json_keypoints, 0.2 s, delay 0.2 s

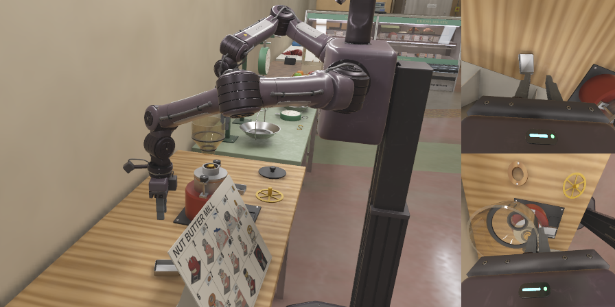R 470 -86 320, -1 0 -100, -96 -26 1, 2. L 542 318 174, 0 0 -100, 25 -97 0, 30. Base. Camera 98 1282 780, 23 -90 -37, -97 -26 3
{"right": {"points": [470.9, -85.6, 440.3, 480.6, -83.1, 320.2, 459.2, -88.9, 320.4]}, "left": {"points": [542.1, 318.4, 293.9, 548.3, 293.7, 173.9, 535.5, 342.6, 173.8]}, "base": [0.0, 0.0, 0.000]}

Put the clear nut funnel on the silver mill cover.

{"right": {"points": [444.2, -31.1, 441.0, 452.2, -26.4, 321.0, 434.4, -36.4, 321.1]}, "left": {"points": [542.0, 319.7, 293.3, 548.2, 295.0, 173.3, 535.4, 343.8, 173.2]}, "base": [-0.1, 0.0, 0.000]}
